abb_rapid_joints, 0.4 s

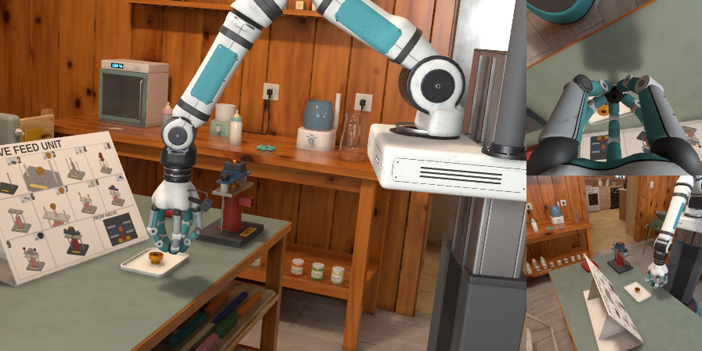R joints -4 50 103 -1 27 7, 575 31 80, 0 -1 -100, 100 -5 0, 22, tips 0 -19 145, 19 -6 145, 11 15 145, -12 15 145, -18 -6 145. Torso joints 810. Camera 313 1421 565, 6 -97 -22, -99 -7 8
MoveAbsJ [-3.6,49.9,103.0,-0.9,26.9,7.1], vmax, fine, tool0;
g_MoveTo 22.4;
Set_thumb [0.0,-19.2,145.3];
Set_index [18.6,-6.2,145.2];
Set_middle [11.0,15.5,145.1];
Set_ring [-11.6,15.4,145.2];
Set_little [-18.2,-6.5,145.4];
Set_torso [809.8];

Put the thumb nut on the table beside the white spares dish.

MoveAbsJ [-8.8,56.8,96.6,-0.7,26.5,22.3], vmax, fine, tool0;
g_MoveTo 7.9;
Set_thumb [0.0,-5.5,137.6];
Set_index [-0.4,-1.2,134.2];
Set_middle [0.9,-0.2,134.2];
Set_ring [-1.9,-1.4,133.6];
Set_little [0.4,1.4,132.9];
